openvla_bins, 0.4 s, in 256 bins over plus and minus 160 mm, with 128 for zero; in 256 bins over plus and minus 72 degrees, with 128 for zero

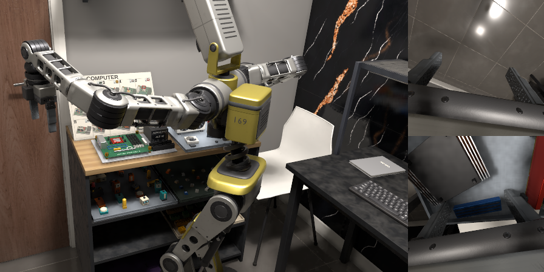R 197 -24 1961, -7 91 41, -56 -37 74, 92. L -478 -44 1137, -7 91 41, 69 35 -64, 110. Base. Camera 798, 7 -91 -41

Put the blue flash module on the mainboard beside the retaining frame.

128 129 128 128 128 128 120 128 128 128 128 128 128 255 128 128 128
